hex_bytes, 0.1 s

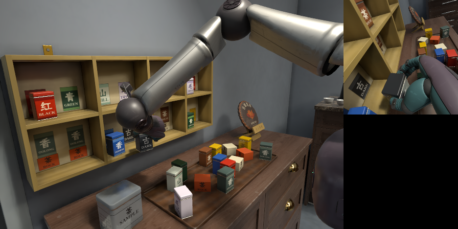R -104 220 686, -45 62 65, 83 0 56, 47, tips 14 15 124, 23 77 126, 6 77 125, -10 43 56, -22 42 51. Base. Camera 1241, -1 22 97, 100 4 0

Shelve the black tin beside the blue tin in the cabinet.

81F7FE838800800800A9B800800800800800800800800800800800800800800800800800800
